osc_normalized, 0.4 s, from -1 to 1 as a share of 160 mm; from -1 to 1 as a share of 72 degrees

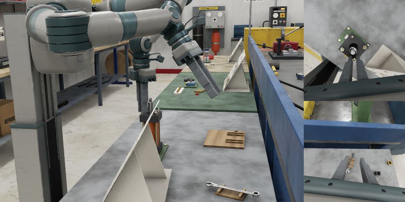R 654 -342 332, 57 -10 -82, -18 -98 0, 38. L 369 -53 196, 0 0 -100, 72 -69 0, 12. Base. Camera 676 -1420 561, -19 95 -23, 98 19 -3

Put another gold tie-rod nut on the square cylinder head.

[0.000, 0.000, 0.000, 0.000, 0.000, 0.000, 0.40, 0.001, 0.001, -0.015, 0.000, 0.000, -0.080, 1.00, 0.000, 0.000, 0.000]
